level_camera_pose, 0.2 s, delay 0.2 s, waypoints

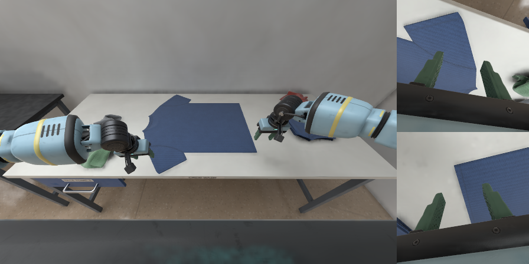R 315 488 440, -1 98 20, -100 -1 0, 60. L -233 489 334, 5 95 31, -100 7 -6, 60. Base. Head 0 46. Camera 1436, 0 72 70, 100 0 0
R579622360499598520400499500060 L442622333505595531400507494060 B500500500 E500500

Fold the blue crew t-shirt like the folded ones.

R576622365499598521400499500053 L452622338494596527406504467053
